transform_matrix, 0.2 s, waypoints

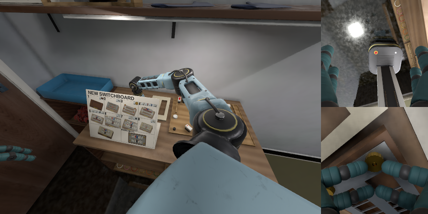R 551 -430 43, 8 -2 -100, 19 98 0, 15, tips 18 -15 107, 19 16 106, -19 9 105, -19 -8 105. L 523 142 271, 0 0 -100, 0 -100 0, 112, tips 19 66 131, 19 -66 131, -19 -66 131, -19 66 131. Base. Head -54 46. Camera 101 -66 626, 40 -57 -72, -81 -58 0
right matrix: -0.978 0.194 0.081 0.551 0.194 0.981 -0.019 -0.430 -0.083 -0.003 -0.997 0.043; gripper: 0.015; thumb: 0.018 -0.015 0.107; index: 0.019 0.016 0.106; middle: -0.019 0.009 0.105; ring: -0.019 -0.008 0.105
left matrix: 1.000 0.000 -0.002 0.523 0.000 -1.000 0.001 0.142 -0.002 -0.001 -1.000 0.271; gripper: 0.112; thumb: 0.019 0.066 0.131; index: 0.019 -0.066 0.131; middle: -0.019 -0.066 0.131; ring: -0.019 0.066 0.131
base: 0.000 0.000 0.000
head: -0.949 0.799

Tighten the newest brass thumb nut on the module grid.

right matrix: -0.994 0.072 0.084 0.551 0.071 0.997 -0.011 -0.429 -0.085 -0.005 -0.996 0.042; gripper: 0.032; thumb: 0.018 -0.026 0.109; index: 0.019 0.025 0.109; middle: -0.019 0.021 0.108; ring: -0.019 -0.021 0.108
left matrix: 1.000 0.000 -0.002 0.523 0.000 -1.000 0.002 0.142 -0.002 -0.002 -1.000 0.271
head: -0.946 0.799
